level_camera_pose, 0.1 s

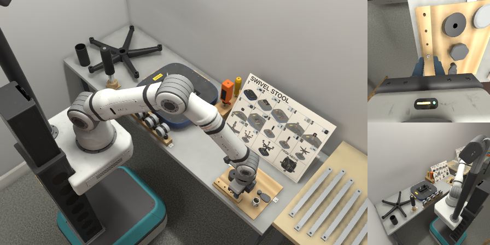R 223 1222 603, 0 100 0, 71 0 71, 25. Base. Camera 1965, 0 79 62, 100 0 0
R556805401500600500571500571025 B500500500

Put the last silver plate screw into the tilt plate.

R555810401
